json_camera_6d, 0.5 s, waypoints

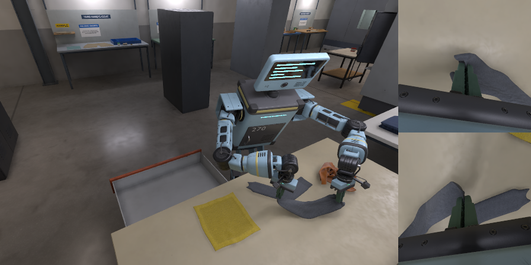R 402 317 1043, -2 84 54, -83 -32 46, 3. L 701 335 1037, 6 92 38, -91 21 -35, 3. Base. Camera 1756, 2 -84 -54
{"right": {"position": [0.402, 0.317, 1.043], "rotation": [-0.560, 0.444, -0.700, -0.828, -0.316, 0.462], "gripper": 0.003}, "left": {"position": [0.701, 0.335, 1.037], "rotation": [0.404, 0.325, -0.855, -0.913, 0.207, -0.353], "gripper": 0.003}, "base": [0.000, 0.000, 0.000]}

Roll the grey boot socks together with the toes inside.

{"right": {"position": [0.398, 0.315, 1.047], "rotation": [-0.545, 0.446, -0.710, -0.838, -0.311, 0.448], "gripper": 0.000}, "left": {"position": [0.697, 0.332, 1.044], "rotation": [0.421, 0.330, -0.845, -0.905, 0.210, -0.370], "gripper": 0.000}, "base": [0.000, 0.000, 0.000]}
